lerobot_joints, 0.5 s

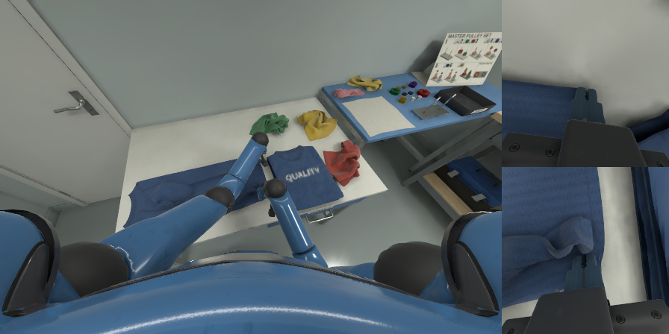R joints -25 -7 116 -3 -89 9, 430 -67 820, 34 9 -94, 26 -97 0, 5. L joints -27 37 55 -14 -77 43, 657 -19 821, 33 9 -94, 26 -96 0, 3. Torso joints 659. Base. Head 0 57. Camera 97 0 1572, 54 0 -84, 0 -100 0
{"right_j1.pos": -25.0, "right_j2.pos": -7.1, "right_j3.pos": 116.3, "right_j4.pos": -3.5, "right_j5.pos": -89.1, "right_j6.pos": 9.5, "right_grip.pos": 5, "left_j1.pos": -26.8, "left_j2.pos": 36.6, "left_j3.pos": 55.5, "left_j4.pos": -13.6, "left_j5.pos": -77.2, "left_j6.pos": 43.4, "left_grip.pos": 3, "t1.pos": 659.3, "forward.pos": 0.0, "left.pos": 0.0, "turn_left.pos": 0.0, "pan.pos": 0.0, "tilt.pos": 57.3}

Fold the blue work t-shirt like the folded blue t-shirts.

{"right_j1.pos": -26.8, "right_j2.pos": -7.2, "right_j3.pos": 120.7, "right_j4.pos": -4.5, "right_j5.pos": -91.4, "right_j6.pos": 10.8, "right_grip.pos": 2, "left_j1.pos": -25.4, "left_j2.pos": 34.0, "left_j3.pos": 64.7, "left_j4.pos": -11.2, "left_j5.pos": -82.4, "left_j6.pos": 40.1, "left_grip.pos": 3, "t1.pos": 659.2, "forward.pos": -0.1, "left.pos": -0.1, "turn_left.pos": 0.0, "pan.pos": 0.1, "tilt.pos": 57.3}
